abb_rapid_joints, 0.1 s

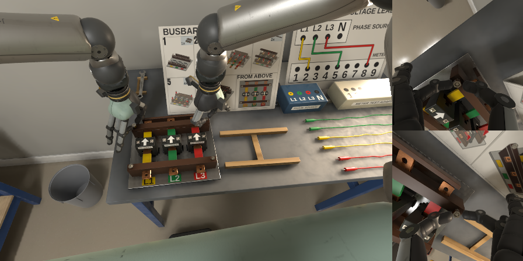R joints 113 21 -125 105 -59 14 -136, 512 -108 66, 0 1 -100, 61 -80 0, 16, tips 0 -18 128, 23 91 137, 0 16 130, -23 90 140. L joints 107 26 -116 102 -69 11 -58, 523 133 66, -1 0 -100, 75 -66 0, 16, tips 0 18 129, 23 -88 140, 0 -16 130, -23 -93 137. Torso joints 726. Base. Head -9 56. Camera 126 -11 591, 55 -9 -83, -16 -99 0
T_ROB_R: MoveAbsJ [113.2,20.9,-124.8,104.6,-59.1,14.3,-136.2], vmax, fine, tool0;
T_ROB_R: g_MoveTo 15.6;
T_ROB_R: Set_thumb [0.0,-17.6,128.3];
T_ROB_R: Set_index [23.0,91.5,137.1];
T_ROB_R: Set_middle [0.0,15.7,130.4];
T_ROB_R: Set_ring [-23.0,89.6,139.6];
T_ROB_L: MoveAbsJ [106.8,26.5,-116.4,101.6,-68.8,11.2,-57.9], vmax, fine, tool0;
T_ROB_L: g_MoveTo 15.7;
T_ROB_L: Set_thumb [0.0,17.7,129.0];
T_ROB_L: Set_index [23.0,-87.9,139.9];
T_ROB_L: Set_middle [0.0,-15.7,130.3];
T_ROB_L: Set_ring [-23.0,-93.5,136.9];
Set_torso [726.2];
Set_base [0.0,0.0,0.0];
Set_head [-8.9,55.9];

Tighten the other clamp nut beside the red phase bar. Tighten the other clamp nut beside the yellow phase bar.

T_ROB_R: MoveAbsJ [115.0,19.7,-127.8,104.8,-56.1,15.6,-152.2], vmax, fine, tool0;
T_ROB_R: g_MoveTo 15.5;
T_ROB_R: Set_thumb [0.0,-17.0,128.4];
T_ROB_R: Set_index [23.0,97.7,132.4];
T_ROB_R: Set_middle [0.0,15.4,130.3];
T_ROB_R: Set_ring [-23.0,97.3,133.8];
T_ROB_L: MoveAbsJ [105.1,27.1,-114.0,101.2,-70.7,10.2,-41.6], vmax, fine, tool0;
T_ROB_L: g_MoveTo 15.3;
T_ROB_L: Set_thumb [0.0,16.7,128.5];
T_ROB_L: Set_index [23.0,-99.8,130.9];
T_ROB_L: Set_middle [0.0,-16.0,130.4];
T_ROB_L: Set_ring [-23.0,-101.5,129.9];
Set_head [-8.8,55.9];
